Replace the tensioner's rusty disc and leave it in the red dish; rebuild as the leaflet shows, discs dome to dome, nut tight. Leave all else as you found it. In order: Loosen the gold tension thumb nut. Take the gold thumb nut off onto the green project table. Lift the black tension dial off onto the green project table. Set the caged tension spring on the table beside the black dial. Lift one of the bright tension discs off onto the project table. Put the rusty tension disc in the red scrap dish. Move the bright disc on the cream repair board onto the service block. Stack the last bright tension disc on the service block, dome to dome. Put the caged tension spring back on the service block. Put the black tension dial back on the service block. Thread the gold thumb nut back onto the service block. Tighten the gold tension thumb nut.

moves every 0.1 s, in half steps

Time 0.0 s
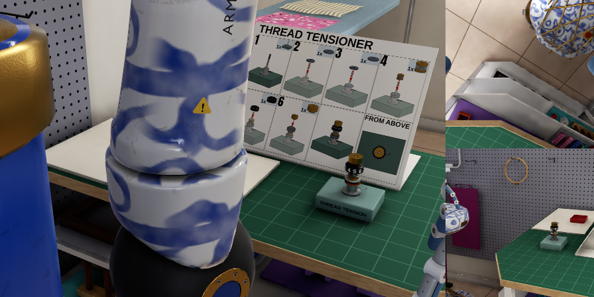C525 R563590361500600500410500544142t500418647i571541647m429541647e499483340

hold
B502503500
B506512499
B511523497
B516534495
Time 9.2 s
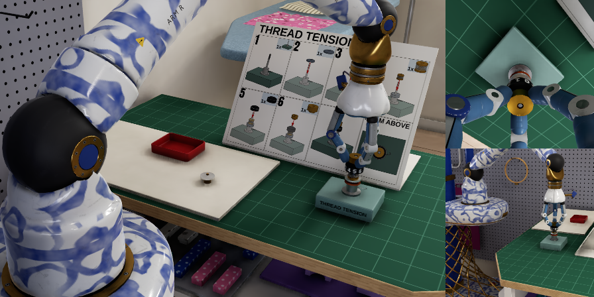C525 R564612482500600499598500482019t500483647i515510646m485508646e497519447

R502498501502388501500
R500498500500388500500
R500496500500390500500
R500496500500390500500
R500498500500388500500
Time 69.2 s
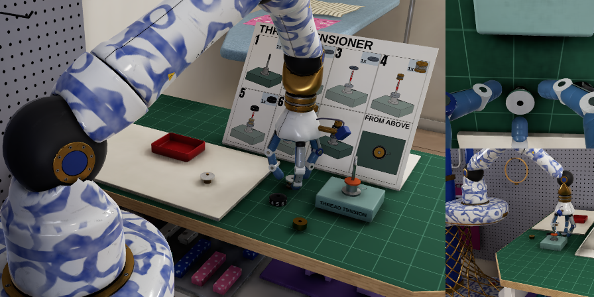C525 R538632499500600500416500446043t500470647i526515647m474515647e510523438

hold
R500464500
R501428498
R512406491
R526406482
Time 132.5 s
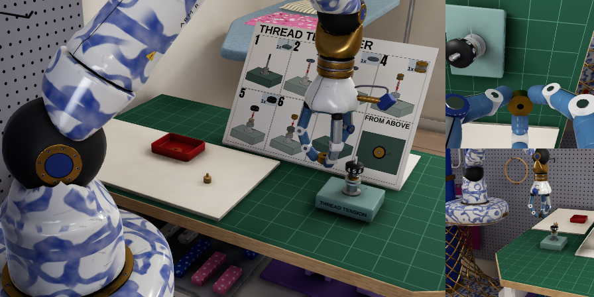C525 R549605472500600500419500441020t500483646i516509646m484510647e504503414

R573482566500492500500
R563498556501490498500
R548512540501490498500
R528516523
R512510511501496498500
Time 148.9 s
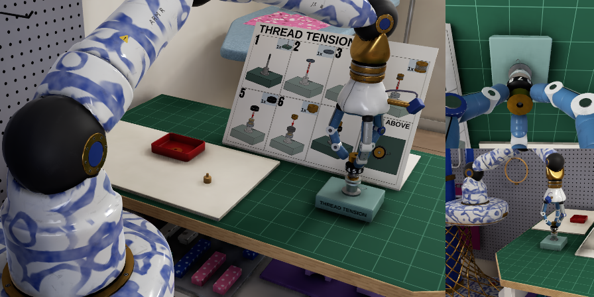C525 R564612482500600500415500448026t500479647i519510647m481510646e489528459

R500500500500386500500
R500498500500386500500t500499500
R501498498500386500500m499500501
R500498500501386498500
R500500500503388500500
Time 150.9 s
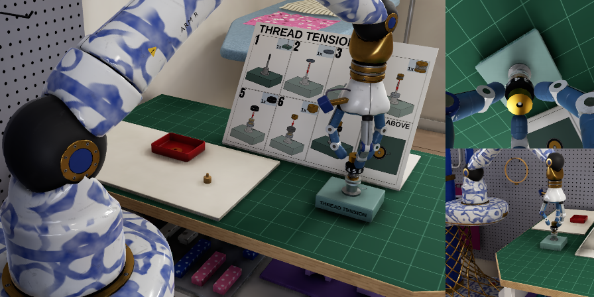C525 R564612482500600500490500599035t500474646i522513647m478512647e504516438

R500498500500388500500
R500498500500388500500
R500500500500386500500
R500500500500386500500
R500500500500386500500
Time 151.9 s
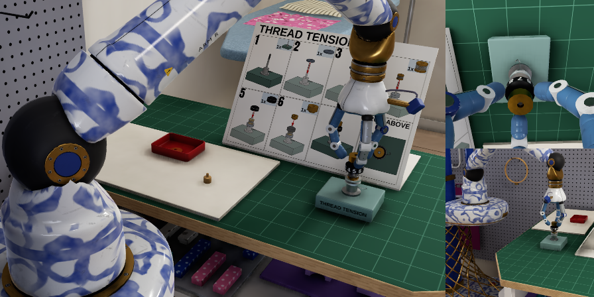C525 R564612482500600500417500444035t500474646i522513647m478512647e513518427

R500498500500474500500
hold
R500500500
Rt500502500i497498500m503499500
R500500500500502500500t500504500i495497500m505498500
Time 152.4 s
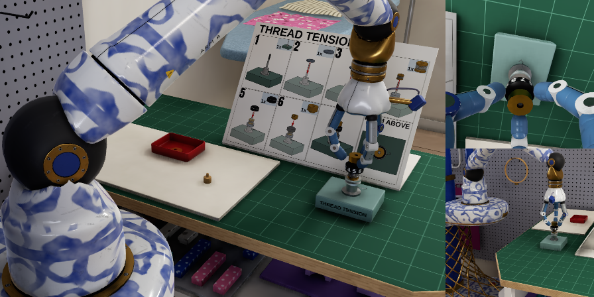C525 R564612482500600500424500435032t500475646i521512647m479512647e514518426

Rt500504500m505497500
R500500500500502500500t500504501i495497500m505497500
Rt500504501i495497500m505497500
R498500499500502500500t500505500i499500500m503499500
R500500500500504500500t500506499i500500499m501500499
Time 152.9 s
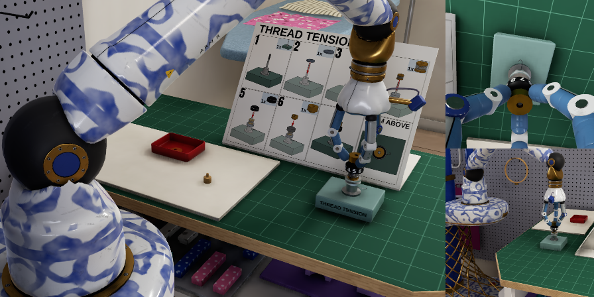C525 R564611482500600500423500436022t500481647i517510648m483509648e514518426

R500500500t500503499i496498498m504498498
R500500500500510500500t500505497i490495496m509495496
R498500499501546498500
R500498500501588498500
R500498500500610500500t500506498
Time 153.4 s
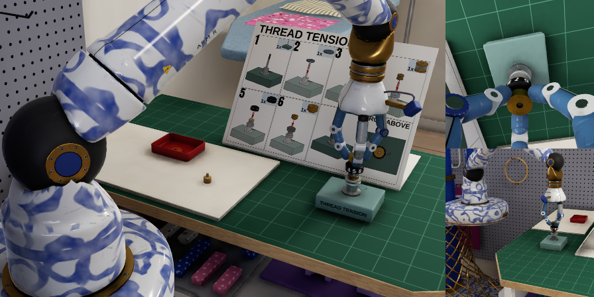C525 R564612482500600500403500475020t500482647i516509647m484509647e512517428

R500498500500614500500i490496496m509495496
R500498500500612500500t500507497i489495495m510494495
R500500500500612500500
R500500500500614500500
R500498500500614500500
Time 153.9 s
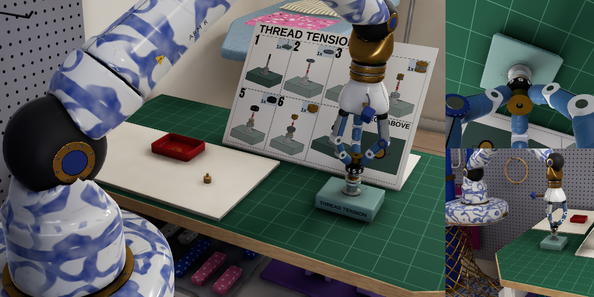C525 R564612482500600500430500571020t500482647i516509647m484509647e508516433

R500498500500614500500
R500498500500612500500
R500498500500612500500
R500500500500614500500
R500500500500614500500
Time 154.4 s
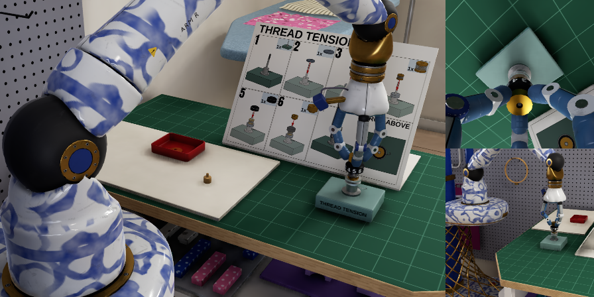C525 R564612482500600500526500597020t500482647i516509647m484509647e503516438

R500498500500612500500
R500498500500612500500
R500500500500614500500
R500500500500614500500e481510526
R500500500500614500500
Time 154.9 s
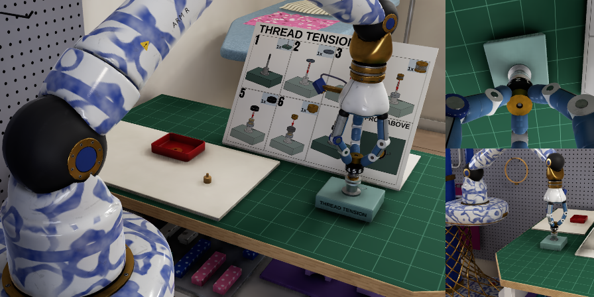C525 R564612482500600500596500527020t500482647i516509647m484509647e499518444

R500498500500612500500
R500500500500612500500
R500500500500614500500
R498500499500614500500
R498500499500612500500
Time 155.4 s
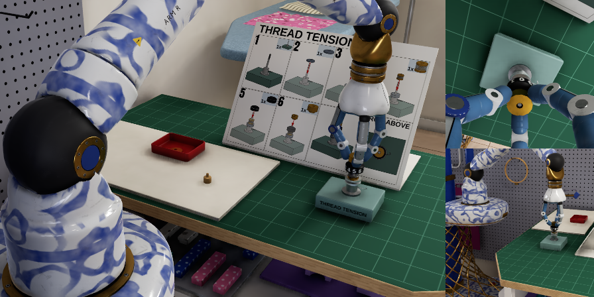C525 R564612482500600500572500431020t500482647i516509647m484509647e495520449

R500500500500612500500
R500500500500614500500
R499500502500614500500
R497500500500614500500e484518525
R500500500500612500500
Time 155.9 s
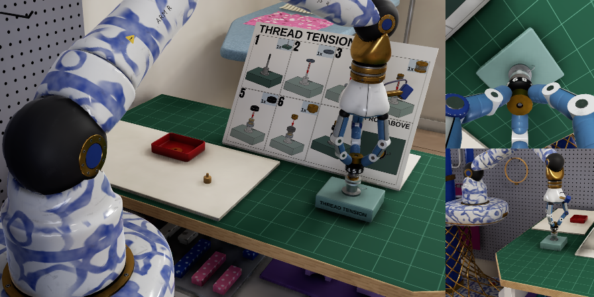C525 R564612482500600500477500403020t500482646i516509647m485509647e491524455

R500500500500612500500
R500500500500614500500
R499500502499614502500
R499500502499606502500e489522519
R499500502500566500500
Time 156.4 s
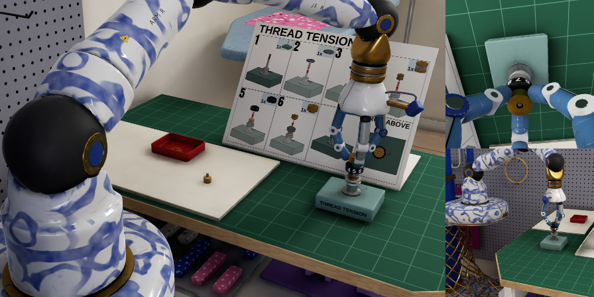C525 R564612482500600500406500465020t500482647i516509647m485509647e489529459

R500500500500526500500
R500500500i488496495
hold
Rt500506498i491497497m507495497
R500500500500498500500t500502499i497499499m502498499
Rt500499500i501500500m500501500
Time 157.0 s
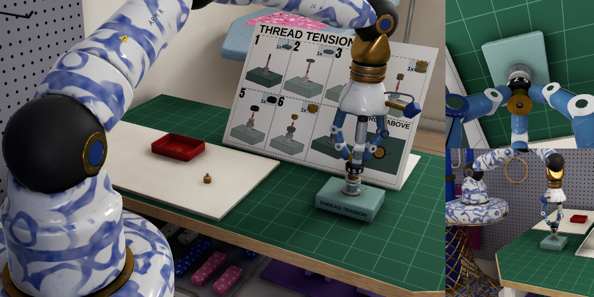C525 R564612482500600500405500469021t500481647i517509647m484509647e488529460

R500500500500498500500t500499500m499501500
R500500500500490500500t500498500i502501500m499501500
R500500500500452500500t500498500m498501500
R500500500501412498500t500494500i505503500m495503500
R500498500501390498500i504503499e507484488
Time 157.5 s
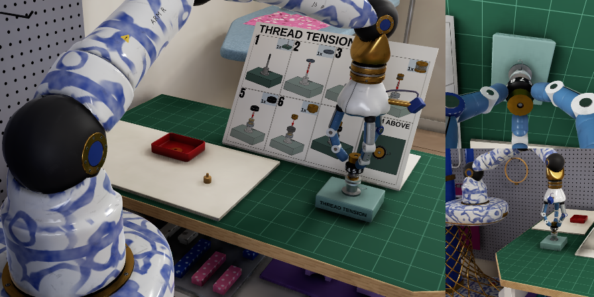C525 R564612482500600500427500432030t500476647i521511647m481511647e489528459

R500498500500386500500m496502499
R500498500500386500500t500499500
R501498498500388500500
R498500499500386500500
R500500500500386500500i499500500
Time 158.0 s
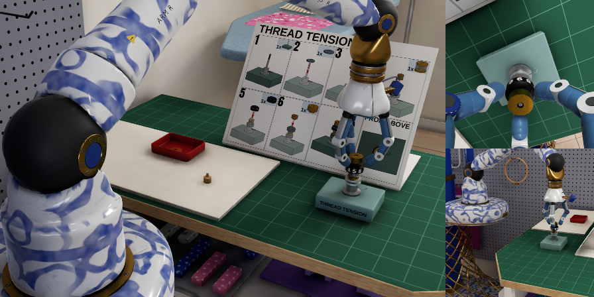C525 R564612482500600500523500403035t500474647i523513646m478513646e492524454

R500500500501386498500
R500498500503388500500
R500498500500388500500
R500498500500386500500
R500500500500386500500e512492484
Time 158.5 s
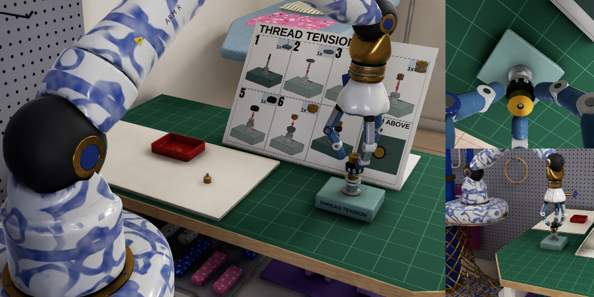C525 R564612482500600500595500470035t500474647i522513646m478513646e496520448

R501498498500386500500
R500500500500386500500
R500500500500388500500
R500500500500388500500
R500498500500386500500
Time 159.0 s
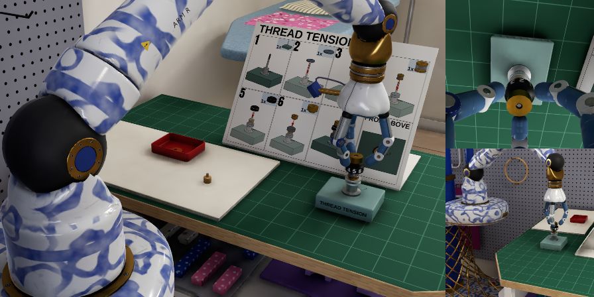C525 R564612482500600500574500567035t500474647i522513646m478513646e499517443

R501498498500386500500
R500500500500388500500
R500500500500388500500
R500498500500386500500
R500498500500386500500
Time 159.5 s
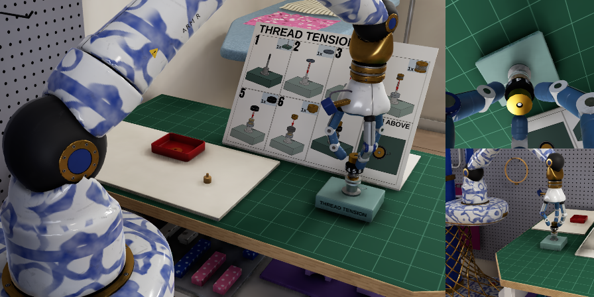C525 R564612482500600500479500598035t500474647i522513646m478513646e504516437

R500500500500386500500
R500500500500388500500
R500500500500388500500
R500500500500386500500
R500500500500386500500e512502484
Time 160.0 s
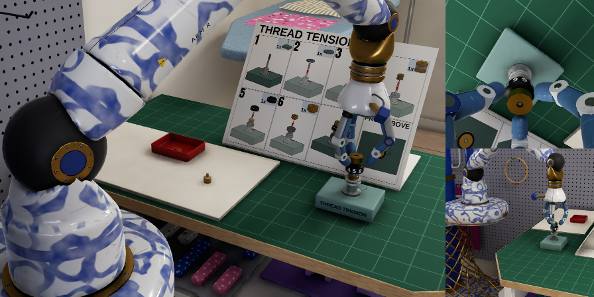C525 R564612482500600500405500531035t500474647i522513646m478513646e509517432

R500500500500386500500
R498500499500386500500
R500500497500388500500
R500500500500396500500
R500500500500432500500
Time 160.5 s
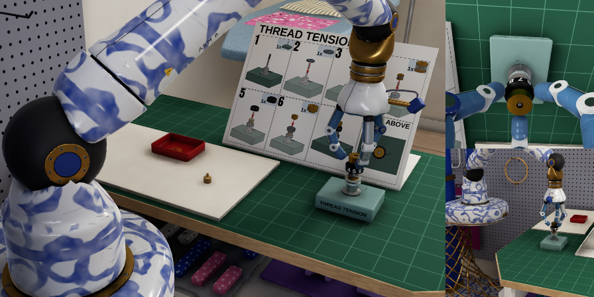C525 R564612482500600500421500439035t500474647i522513646m478513646e513518427

hold
R500498500
hold
Rt500504499i498499500m502499500
Rt500506499i496497500m504498500
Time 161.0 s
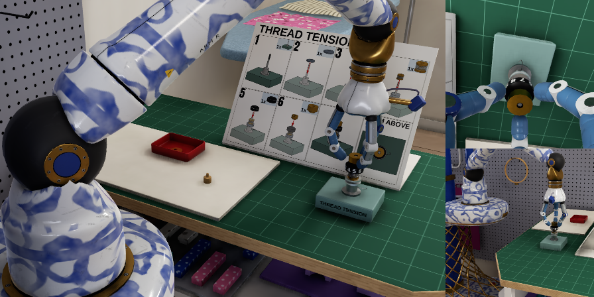C525 R564612482500600500424500435032t500476647i521512646m478512646e513518427

Rt500505500
R500500500500502500500t500504500i496497500m504498500
Rt500504500i496498500m504498500
R500500500500502500500t500505500i496498500m504498500
Rt500499500i498499500m504498500
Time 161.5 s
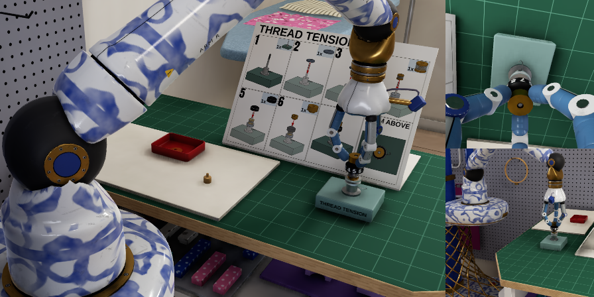C525 R564612482500600500423500436022t500482647i516509647m483510647e513518427

R498500499500502500500t500505498i493496497m506496497
R498500499500510500500t500511494i486492492m513492492
R500500500500546500500t500516492i481489488m518490489
R500500500500586500500i482490489
R500498500501606498500
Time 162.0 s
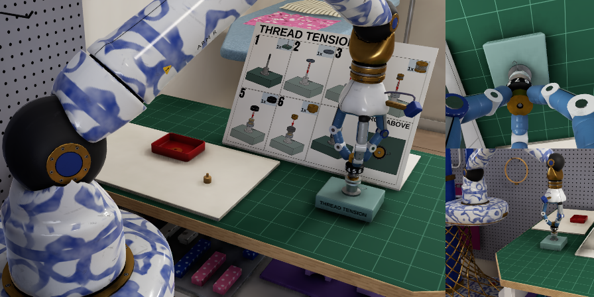C525 R564612482500600500403500474019t500482646i515508646m485509646e512517428

R500498500500610500500
R500498500500610500500
R500498500500608500500
R500498500500608500500
R500498500500610500500
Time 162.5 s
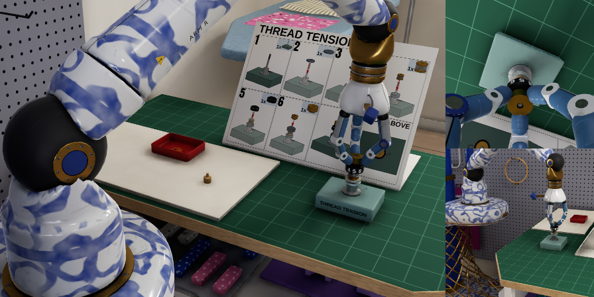C525 R564612482500600500426500567019t500482646i515508646m485509646e508516433

R500498500500610500500
R500498500500610500500
R500498500500610500500
R500498500500608500500
R500498500500608500500
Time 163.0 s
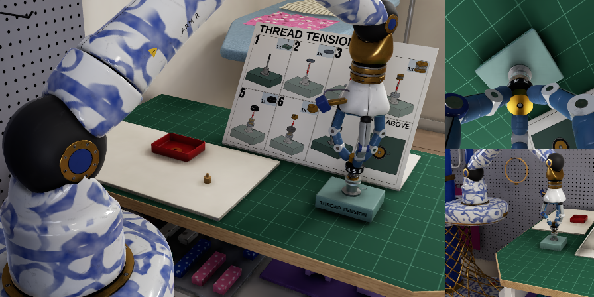C525 R564612482500600500517500599019t500482646i515508646m485509646e504516438

R500498500500610500500
R500498500500610500500
R500498500500610500500
R500498500500608500500
R500498500500608500500
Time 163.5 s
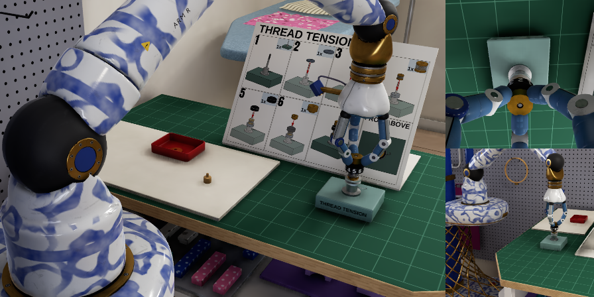C525 R564612482500600500592500539019t500482646i515508646m485509646e500517443

R500498500500610500500
R500498500500610500500
R500498500500610500500
R500500500500610500500
R500500500500608500500
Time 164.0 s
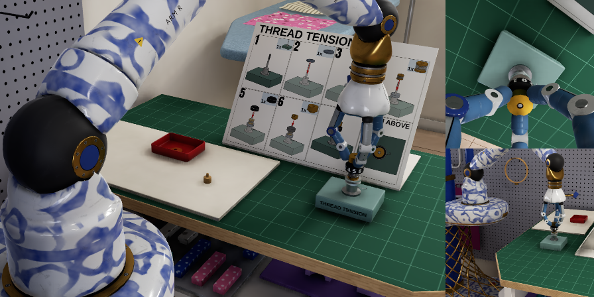C525 R564612482500600500587500451019t500482646i515508646m485509646e496520448

R500498500500608500500e482514524
R501498498500610500500m516490490
R500500500500606500500
R500500500500588500500
R500498500499568502500
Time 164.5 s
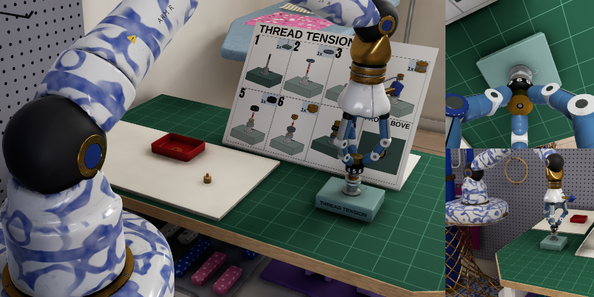C525 R564612482500600500506500400019t500482646i515508646m485509646e492523453

R500498500499558502500
R500498500500554500500
R498500499500554500500
R498500499500556500500
R498498499500556500500
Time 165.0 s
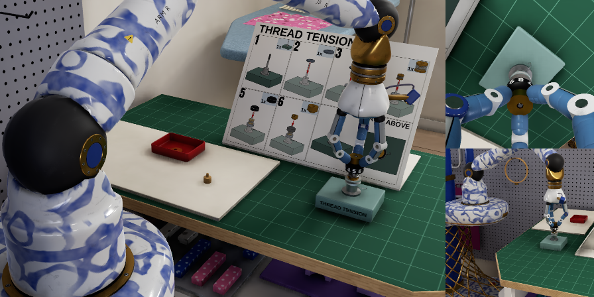C525 R564612482500600500456500410019t500482646i516508646m485509645e491525456

R500498500500554500500
R500498500499554502500
R498498499499556502500t500512494i484493491m512491493
R498500499500556500500t500510496i486496494m509491495
R498500499500556500500
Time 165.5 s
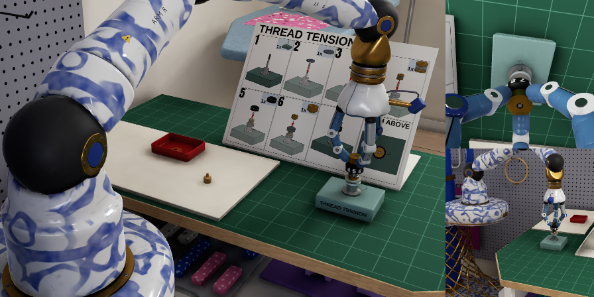C525 R564612482500600500418500443019t500482646i516506646m485510646e490527458

R500498500500554500500t500512494i484496492m510489493e492514514
R499500502500550500500t500514494i482495491m512488492
R499500502500532500500t500510495i486498494m509489494
Rt500510495i484498493
Rt501512495i482497492m511487493
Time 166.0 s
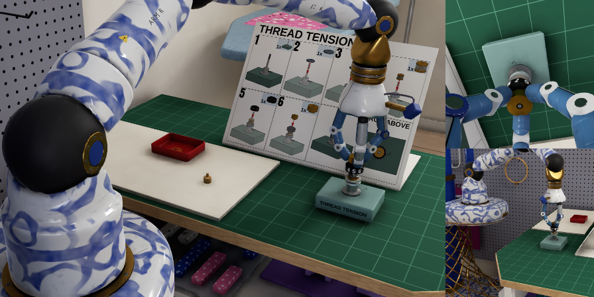C525 R564612482500600500405500469019t500483646i516506646m485510646e488529460

Rt501514493i481496490m513486491
Rt500511495i485495493m511490493
Rt500504498i495499498m504496498
Rt500499500i501500500m499500500
Rt500499500i501501500m498500500
R498500499500492500500t500498500i501502500m498501500
R498500499500456500500t500498500i501502500m498501500
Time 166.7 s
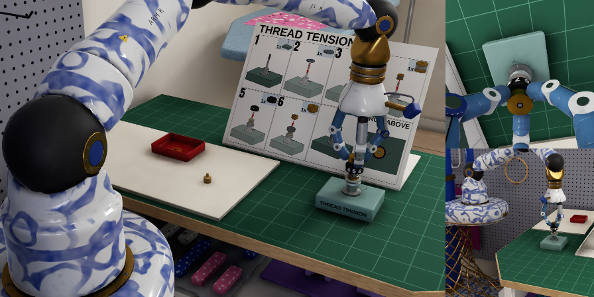C525 R564612482500600500406500467023t500480646i519506646m484511646e488529460

R500498500500418500500t500495500i504504500m496502500
R500498500500398500500t500495500i503504500m496501500e508490489
R501498498500402500500i502504500m496501500
R500500500500438500500t500499500
R500498500501476498500
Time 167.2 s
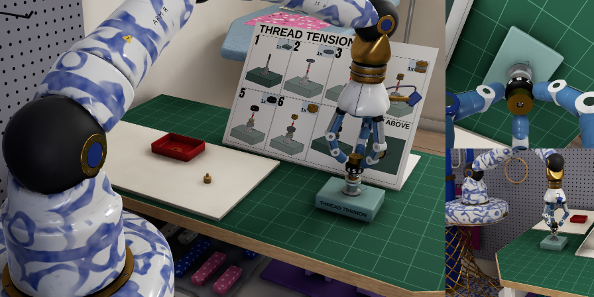C525 R564612482500600500453500412033t500474646i522512646m479513646e490526457

R500500500
hold
Rt500502500i498500500m501499500
Rt500505500i496498500m503498500
R500498500500502500500
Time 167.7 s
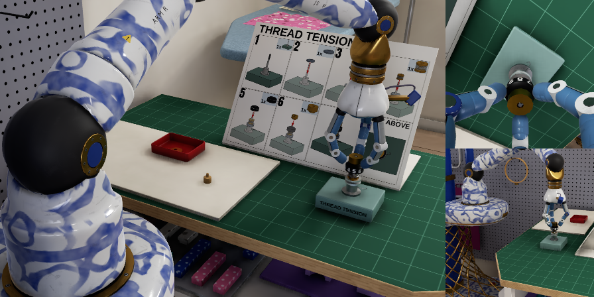C525 R564612482500600500455500411031t500477646i520512646m480512646e490526457

Rt500505500i496498500m503498500
R500500500500502500500t500505500i496498500m503498500
R500500500500502500500t500505500i500500501
R500500500500502500500t500499500i501500500m503498501
R498500499500502500500m503498501
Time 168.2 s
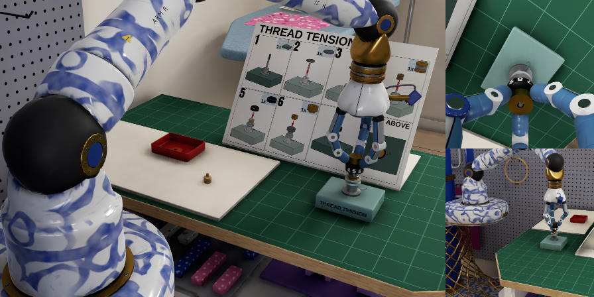C525 R564612482500600500453500412023t500482647i518511647m483510646e490526457

R500500497500504500500m501499500
R501500498500518500500t500508497i491495496m505496496
R500500500499532502500t500514495i484492493m512493493
R500500500499540502500t500511496i488494495m510494494
R500498500500542500500t500511496i488494494m511492494
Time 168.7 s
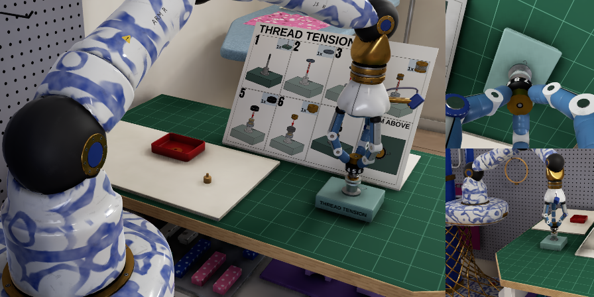C525 R564612482500600500436500423020t500483646i517509646m486510646e490527458

R500498500500542500500t500511495i486493493m511490493
R500500500500542500500t500512495i485494493
R500500500500542500500t500513494i482494492m512487492
R501498498500540500500t500515493i480493490m513486491
R501498498500530500500t500515492i479493489m513485490
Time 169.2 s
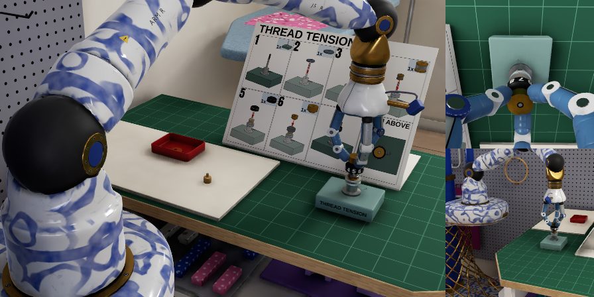C525 R564612482500600500412500452019t500483646i517508646m487511646e489529459

R498500499500520500500
R498498499500516500500m513484490
R501498498499514502500
R500500500500496500500
Ri479495489m512483490
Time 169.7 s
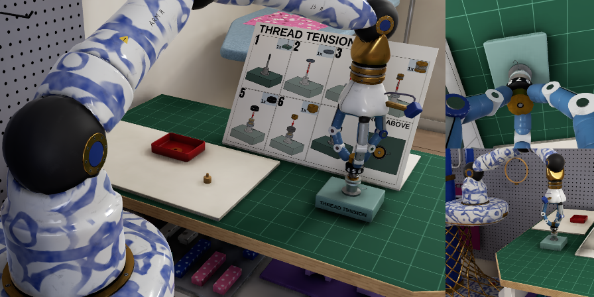C525 R564612482500600500408500461019t500483646i517508646m487511645e488529460

hold
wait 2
Rt500510496i487496494m508491495
Rt500502499i498499499m501498499
Rt500499500i501500500m499500500
Rt500499500i501501500m499500500
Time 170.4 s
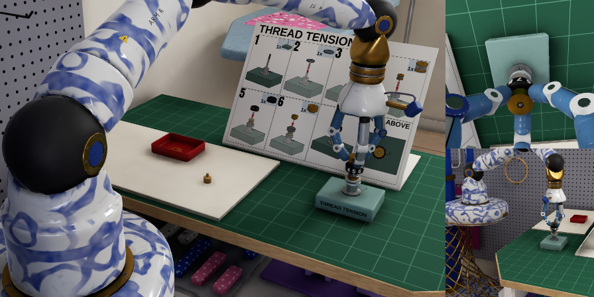C525 R564612482500600500409501459021t500482647i518509646m486512646e488529460

Rt500498500i501501500m498500500
Rt500498500i501501500m498501500
Rt500492500i506504500m492503500
Rt500491500i507505500m491503500
Ri505504500m492502501
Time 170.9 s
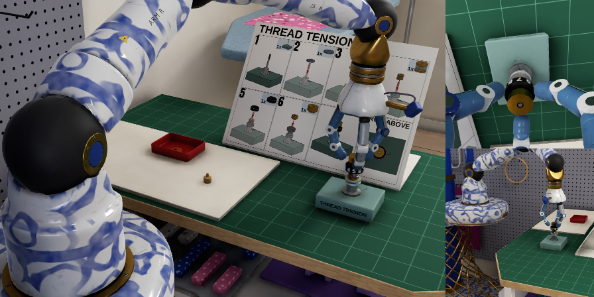C525 R564612482500600500409501459038t500473647i524513646m478515646e488529460

hold
hold
Rm499500500
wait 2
R500486500t500496500i504503500m496502500
R498472499t500491500i508505500m492504500
R494458495
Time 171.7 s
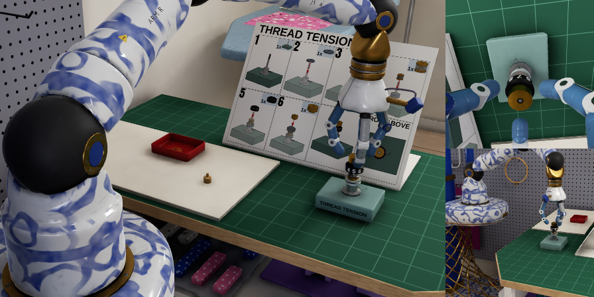C525 R564609482500600500409501459049t500467647i528516646m472517647e488528459

R490448490
R475438479
R461434469
R450442460
R446456455499500502500
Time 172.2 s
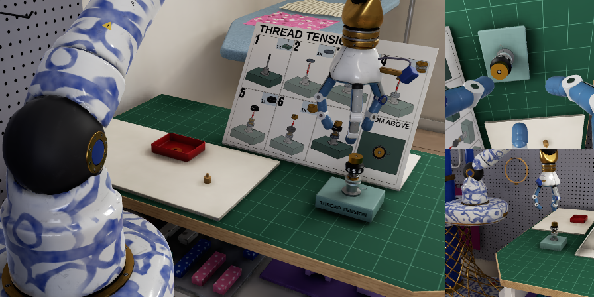C525 R556594476501600501409501459060t500462647i533519646m467519647e479515454

R452470460
R464480471
R479490485
hold
hold
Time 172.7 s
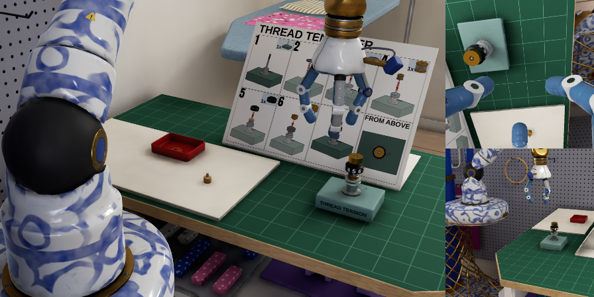C525 R548590469500600501409501459060t500462647i533519646m467519647e471508450

hold
hold
hold
hold
hold
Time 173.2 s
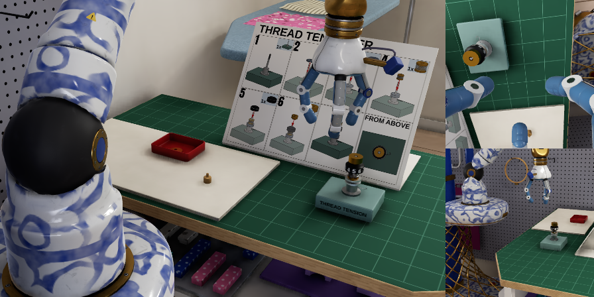C525 R548590469500600500409500459060t500462647i533519646m467519647e471508450

hold
hold
hold
hold
hold
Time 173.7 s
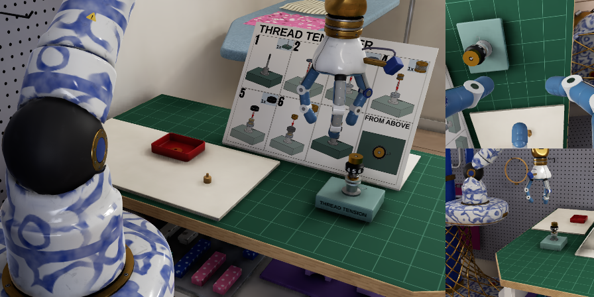C525 R548590469500600500409500459060t500462647i533519646m467519647e471508450

done
